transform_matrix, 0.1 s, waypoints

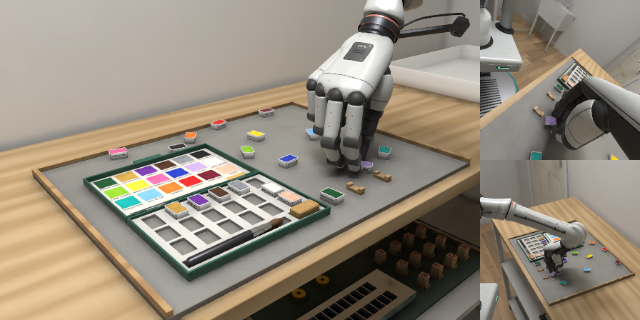R 479 149 30, -1 2 -100, -61 79 2, 15, tips 21 47 176, 34 83 178, 9 83 177, -14 57 91, -30 56 82. Base. Camera -175 458 339, 90 -17 -41, -19 -98 -1
matrix: -0.789 -0.614 -0.010 0.479 -0.614 0.789 0.016 0.149 -0.001 0.019 -1.000 0.030; gripper: 0.015; thumb: 0.021 0.047 0.176; index: 0.034 0.083 0.178; middle: 0.009 0.083 0.177; ring: -0.014 0.057 0.091; little: -0.030 0.056 0.082
base: 0.000 0.000 0.000

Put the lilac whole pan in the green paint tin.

matrix: -0.791 -0.611 -0.009 0.479 -0.611 0.791 0.012 0.149 0.000 0.015 -1.000 0.035; gripper: 0.000; thumb: 0.022 0.053 0.176; index: 0.033 0.079 0.177; middle: 0.009 0.081 0.177; ring: -0.014 0.057 0.087; little: -0.029 0.057 0.078
